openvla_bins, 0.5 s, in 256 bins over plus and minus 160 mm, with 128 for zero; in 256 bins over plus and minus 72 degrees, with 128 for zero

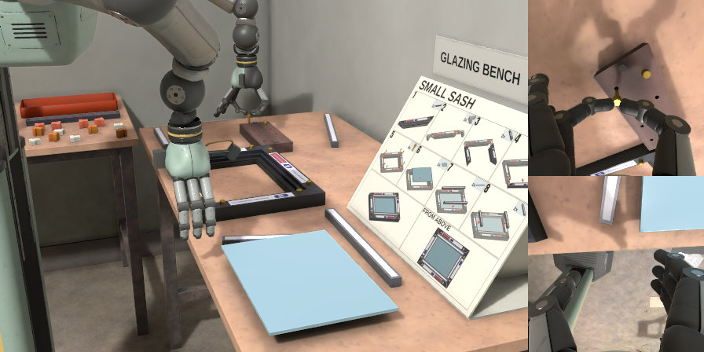R -135 73 1139, 1 93 36, 32 33 -89, 99, tips 0 -59 145, 23 58 147, 0 58 147, -23 58 147. L -46 -180 1852, 2 93 36, 95 10 -30, 6, tips 0 14 129, 23 -90 139, 0 -10 131, -23 -92 138. Base. Camera 548, -1 -94 -35

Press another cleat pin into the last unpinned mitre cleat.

128 128 128 128 128 128 202 128 128 128 128 128 128 128 128 128 128 128 128 104 140 88 128 128 128 0 128 126 127 128 134 132 128 131 126 128 136 133 128 128 128
